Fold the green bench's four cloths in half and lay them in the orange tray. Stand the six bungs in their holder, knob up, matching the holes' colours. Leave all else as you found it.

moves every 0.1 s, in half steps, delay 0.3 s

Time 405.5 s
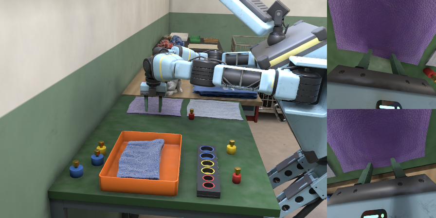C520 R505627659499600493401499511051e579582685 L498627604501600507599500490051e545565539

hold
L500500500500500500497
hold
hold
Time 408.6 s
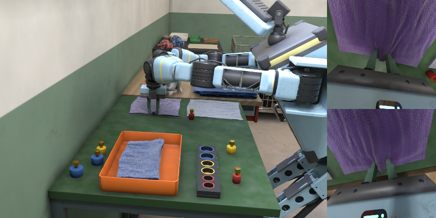C520 R505630659499600493401499511026e579584685 L499630604500600507599501490026e545567539

hold
hold
hold
R498508501500500500493 L498508501502500499493
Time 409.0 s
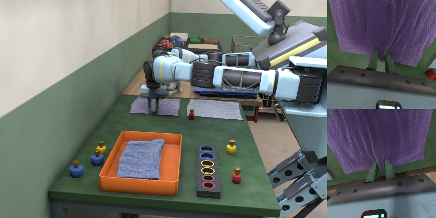C520 R505631659499600493401500511020e579584685 L499630604500600506599500490020e545567540

hold
hold
hold
R498508501500500500493 L500506500500500500493
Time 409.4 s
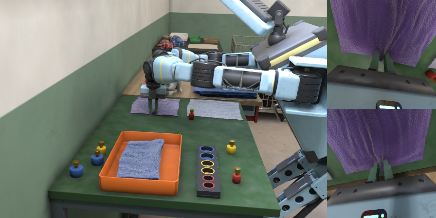C520 R505630659499600493401499511014e579584685 L499630604501600507600500490014e545567540

R498510501500500500493 L500508500500500500493
hold
R498508501
hold
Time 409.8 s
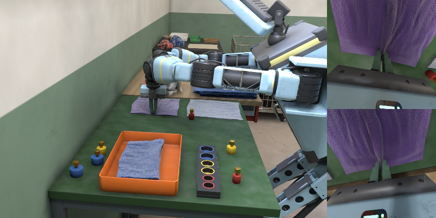C520 R505631659499600493401499511006e579584685 L499630604500600507600500490007e545567539

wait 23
R500510500
hold
R498508501
hold
hold
hold
hold
hold
hold
hold
hold
hold
R498510501
hold
R498508501
hold
hold
hold
hold
hold
hold
hold
hold
hold
R498510501
hold
hold
R500496500 L498494501
R500480500 L500478500
R500460500 L500460500
R500444500 L502446499
R501440502501500504500 L500440500501502504500
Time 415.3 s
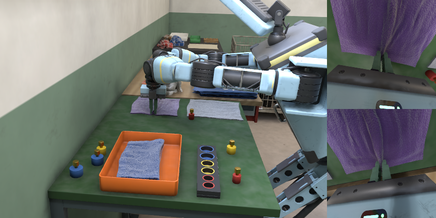C520 R505630659499600493401499511006e579584685 L499630604501600507600500490006e545567539

R500440500501500507500 L500440500499502508500
R501442502502502509500 L500442500500500510500
R500440500500502510500 L500442500500500510500
R500442500500500510500e507472512 L499442498500500510500
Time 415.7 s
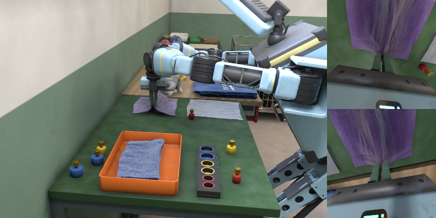C520 R505620659497600493401498511006e578580685 L499619604500600507599501489006e545561538

R500440500500500510500 L500442500500502510500
R502440499500500510500 L502442499502502509500
R500442497502500509500 L500442497502500509500
R501442494502500512500 L501442494502500512500
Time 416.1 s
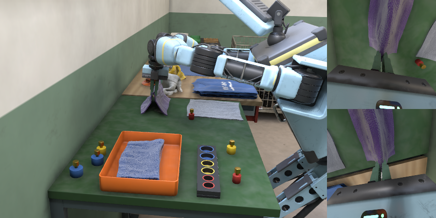C520 R505607659490599494401491511006e579575688 L498607604492599507599509489006e545553535

R499444493502500512500 L498444491502500512500
R499452486500500510500 L498452484500500510500
R496460475502500509500 L497462477500500510500
R493476462502500506500 L494476464
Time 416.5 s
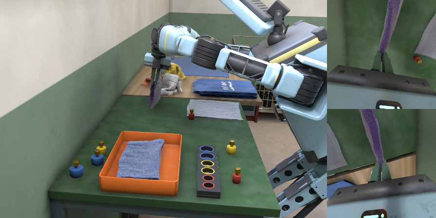C520 R505594658482598495402483511006e580570689 L499594604485598509598516489006e546546532

R493486452501500504500 L493486452501500504500
R490494446500500503500 L492494445
R489498442500500503500e480490472 L492498442500500503500
R489502442500500503500 L491500441500498503500
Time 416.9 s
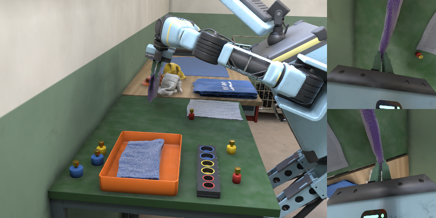C520 R504586653476597496403477511006e578567687 L498585599478597509597523489006e547540525

R489500442500500503500 L491500441
R489500442500498503500 L492502442500500503500e505492445
R489500442501498504500 L491500441500500503500
R491500441 L491498441
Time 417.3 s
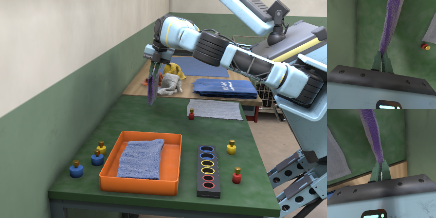C520 R502585641474596496404475511006e574565681 L496585586475596509596526489006e546540513

R491500441500500503500 L491500441500498503500
R489498442500500503500 L492500442
R489498442 L492500442500500503500
R489500442501498504500 L491500441500500503500
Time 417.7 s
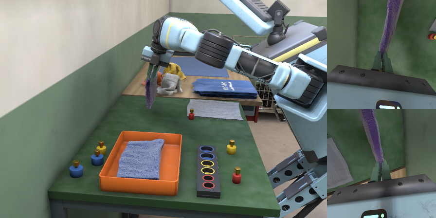C520 R500585629472596496404472510006e570565673 L494584574474596509596527490006e547539501

R489502442 L491500441
R489500442500500503500e488490459 L492500442500498503500
R491498441500500503500e489488458 L492500442
R492500442e490488459 L491500441501500504500
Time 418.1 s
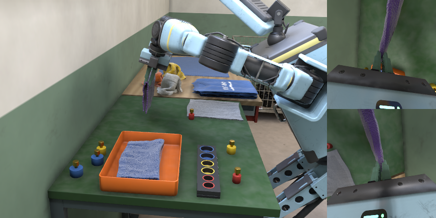C520 R497585616470595496405470510006e566564665 L492584561471595509595529490006e548540490

R491500441500498503500e489492455 L491500441e518506455
R489500442501500504500 L492500442
R489496442501500504500 L491494443500498503500
R492502448500500503500 L492502448500498503500
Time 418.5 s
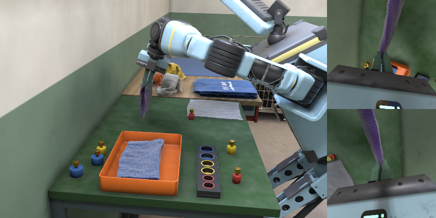C520 R495585604468595496405469509006e564562655 L490584549469595509594532491006e552541480

R492500455500498503500 L493500457
R494500467 L497500467501500502500
R495500478 L497500477
R498498488 L498500488
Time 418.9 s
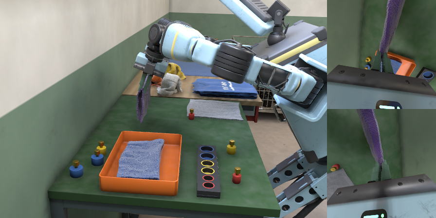C520 R493585591466594496406467509006e562560645 L488584536468594509594533492006e555543472

hold
L500500500498500501500
hold
hold
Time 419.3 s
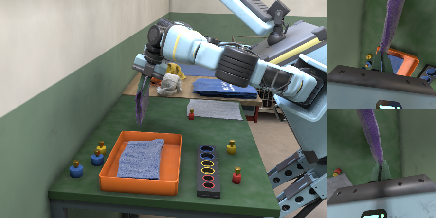C520 R492585586465594496406466508006e562560639 L487584531467594510594534492006e557544468

hold
hold
hold
hold
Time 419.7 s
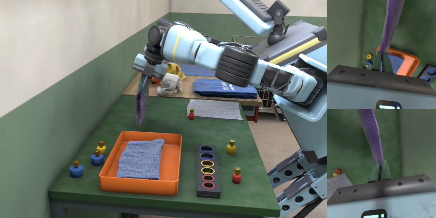C520 R492584586465594496406466508006e562560639 L487584531467594509594534491006e557544468

B500501500
B500504500
B500508500
B499513500
B499517500
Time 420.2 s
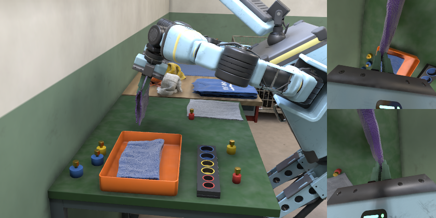C520 R492585586465594496406466508006e562560639 L487584531467594509594534491006e557544468

B499521500
B499524500
L499500498 B499527500
B499530500
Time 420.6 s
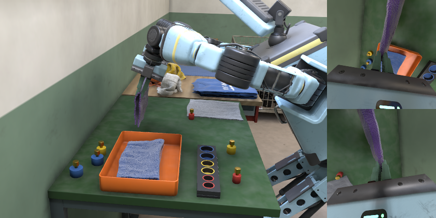C520 R491584580465594496406466508006e561560634 L487584525467594509594534491006e556544463

B498533500
B498535501
B498537501
B498538500
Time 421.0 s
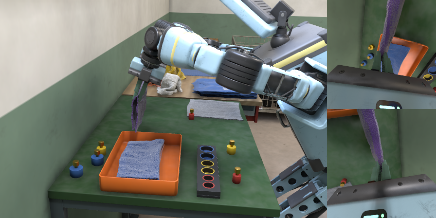C520 R490585568465594496406466508006e560560623 L485584513467594509594534492006e555544452

B498538500
B498538500
B498538500
B499538500
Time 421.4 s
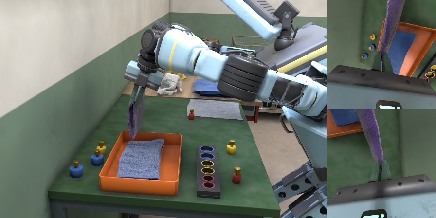C520 R488585552465594496406466508006e558560607 L483584497467594509594534492006e553544436

B499536500
B498534500
B498532500
B499530501
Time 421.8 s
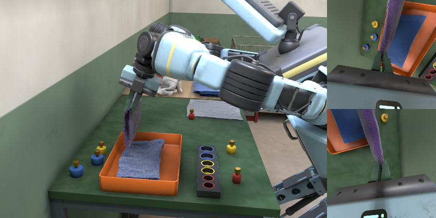C520 R486584535465594496406466508006e556560591 L481584480467594509594534492006e552544420

B499526501
B499523500
B499519500
B499515500
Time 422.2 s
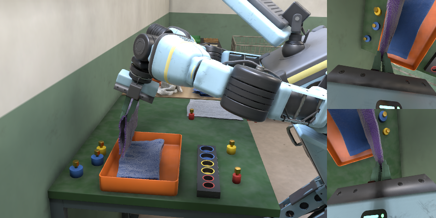C520 R485584522465594496406466508006e554560577 L480584466467594509594534492006e550544406

B499511500
B500507500
hold
hold
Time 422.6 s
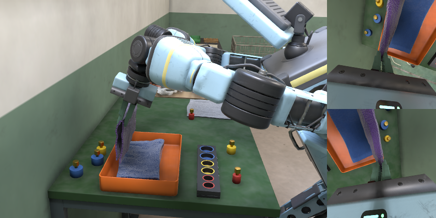C520 R484585514465594496406466508006e553560568 L479584459467594509594534492006e549544397

hold
hold
hold
hold
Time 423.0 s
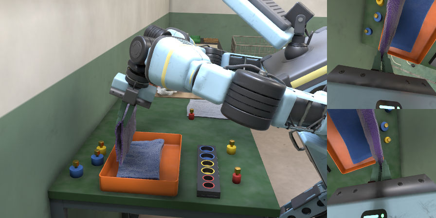C520 R484585513465594496406466508006e553560567 L479584458467594509594534492006e549544395

hold
hold
hold
hold
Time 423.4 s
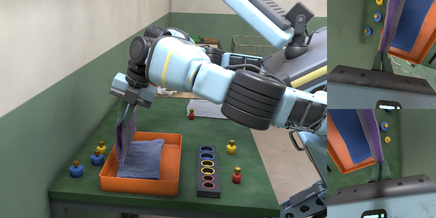C520 R484585513465594496406466508006e553560567 L479584458467594509594534492006e549544395

hold
hold
hold
hold
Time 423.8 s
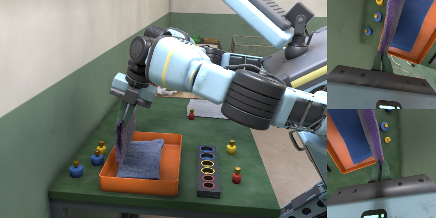C520 R484585513465594496406466508006e553560567 L479584458467594509594534492006e549544395

R498506501 L497506500
R494512502 L494514502
R490520503500500503500 L490522503500500503500
R488526504 L487526503
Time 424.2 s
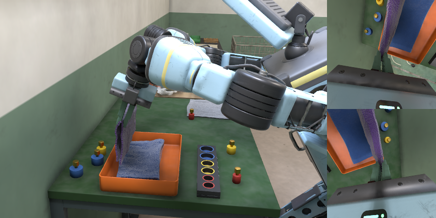C520 R484585513465594496406466508006e553560567 L479584458467594509594534492006e549544395

R488528504 L487528503
R488528504501502502500 L487528503501500502500
R490528503 L490528503
R491528502500500503500 L492530499500500503500
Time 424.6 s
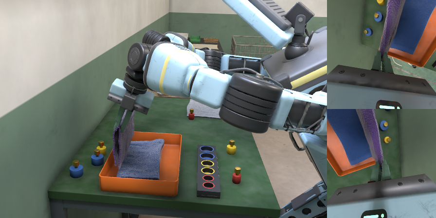C520 R482589514464593496407465508006e553562567 L477589458465593509593535492006e548546396

R494528502 L494528499
R498526501500500503500 L498528501500500503500
R507526499501500504500 L507524499501500504500
R516522500 L516522498
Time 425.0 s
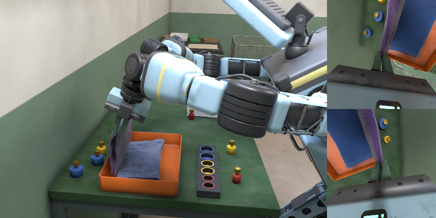C520 R480595514463593496407463508006e553566567 L474595459464593509593537492006e547548396

R522520498500500503500 L522520498500500503500
R522520498500500503500 L522520498500500503500
R523520500501500504500e503512523 L522520498501500504500
R522520498501500504500 L523520497501500504500
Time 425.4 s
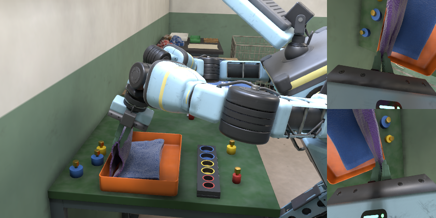C520 R482600514461592497408461508006e553570570 L477600459462592510592539492006e547551394

R522520498501500504500 L523520497501500504500
R523520497500500503500 L523520497500500503500
R523518500500500503500 L523520497498500504500
R523520500501500504500 L522520498499500506500
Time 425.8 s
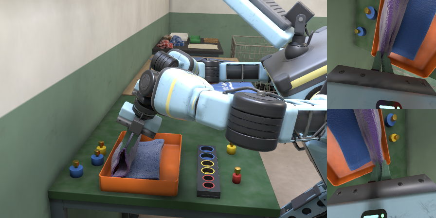C520 R486605514458591497409458508006e553573575 L481605458459591510591541492006e550553390

R522520498501500504500 L522520498501500504500
R522520498501500504500 L523520497501500504500e512504486
R523520500501500504500 L523518497e512502486
R524518498501500504500 L523518497500500503500e510506487
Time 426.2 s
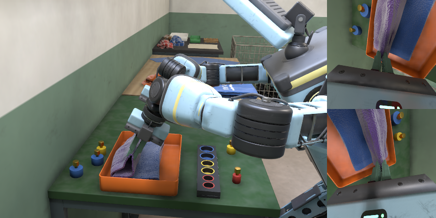C520 R491609513455589497411456508006e554577578 L486609458456589510589545492006e552555387

R522518498 L522518498501500504500e510508487
R522522498500500503500 L522522498501500504500
R522520498501500504500 L522520498501500504500
R523520500501500504500 L524520498499500506500
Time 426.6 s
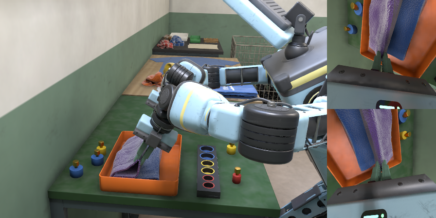C520 R496613513452588497412453508006e555581581 L491613457454588511588547492006e554556384

R523520500501500504500 L523518497
R523518500501500504500 L522518498500500503500
R520516499501500504500 L519518498501500504500
R519516498 L519516498
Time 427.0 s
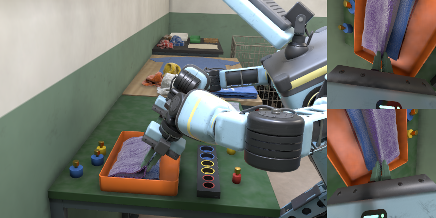C520 R501617512450586497414450507006e557584583 L496617457451586511586550492006e556558381

R513512497500500503500e506522501 L513512497500500503500
R507508499e506524498 L509508498
R504504499
hold
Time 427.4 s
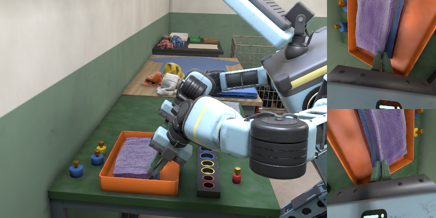C520 R505621512448585498415448507006e558587585 L500621456449585512585552492006e558560379

hold
hold
R501498502500500500508 L503498500500500500508
R504494502500500500523 L504494499500500500522
R506492501 L506492498
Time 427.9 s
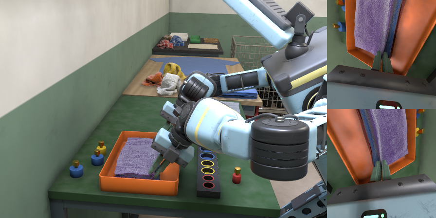C520 R506622512447585498415447507006e558590585 L501621456448585511585553492006e558561379

R507490499500500500507 L507490499500500500508
R509490498 L510490500499500498500
R513488497500500497504 L513488500499500496504
R519482498499500493500 L517482499499500493500
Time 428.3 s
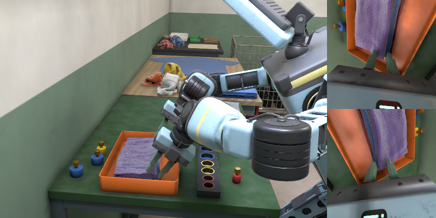C520 R507620512447585498415447507032e558590585 L502620456448585511585553492032e559560379

R519472498500500490506 L519474498499500493506
R517464499499500486500 L517464499500500487500
R514458499499500483506 L514458499499500483506e501468507
R506454501499500480500 L504452502498500478500e494464512
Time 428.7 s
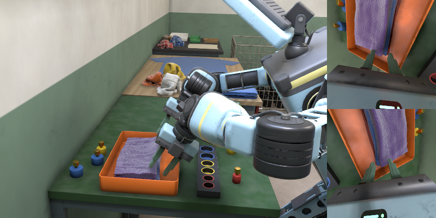C520 R510617512450586497414450508042e558589585 L505617456451587511586550492042e559559378

R497450500498500478500 L497450502497500477500
R492456499498500478500 L491456502498500478500
R490466500498500481500 L488466502498500481500
R493480501498500488500 L493480501
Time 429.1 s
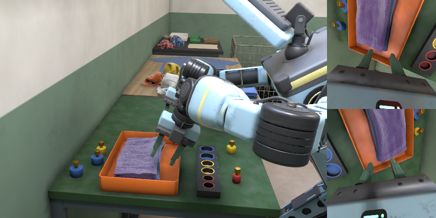C520 R512608512462592497408462508048e556585582 L507607456463592510592538492048e560554379

R496494501499500496503 L497494500500500497503
R500500500500500500500
hold
L500500500
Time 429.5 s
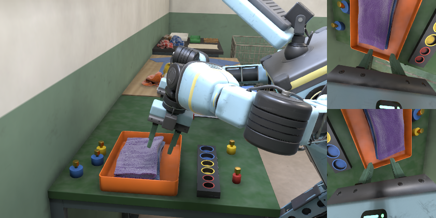C520 R510601512472596495404473508049e555579578 L505601456473596509596528491048e557550383

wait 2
B500499500
B500496500
B500492500
B501488500
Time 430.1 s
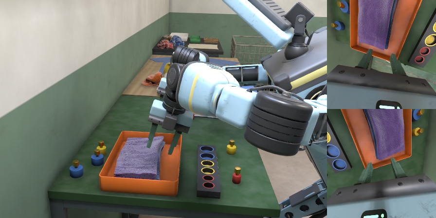C520 R510601512472596495404473508051e555579578 L505601456473596509596528491051e557550382

B501484500
B501480500
B501476500
B501473500
